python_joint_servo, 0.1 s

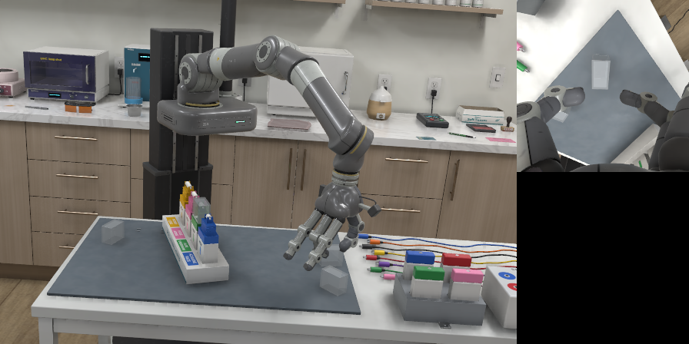R joints -8 70 -20 47 -4 77 51, 804 -10 104, 0 -4 -100, 19 -98 4, 48, tips 0 -37 157, 30 123 158, 0 34 160, -30 125 157. Torso joints 891. Base. Camera 1775 -869 697, -80 52 -30, 53 85 6
arm.servo_j([-0.139, 1.225, -0.347, 0.826, -0.061, 1.339, 0.882])
arm.gripper.move(0.048)
arm.move_thumb(0.000, -0.037, 0.157)
arm.move_index(0.030, 0.123, 0.158)
arm.move_middle(0.000, 0.034, 0.160)
arm.move_ring(-0.030, 0.125, 0.157)
torso.move(0.891)
base.move(0.000, 0.000, 0.000)

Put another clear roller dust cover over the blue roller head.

arm.servo_j([-0.131, 1.287, -0.338, 0.776, -0.044, 1.307, 0.899])
arm.move_thumb(0.000, -0.038, 0.158)
arm.move_index(0.030, 0.125, 0.157)
arm.move_ring(-0.030, 0.125, 0.156)
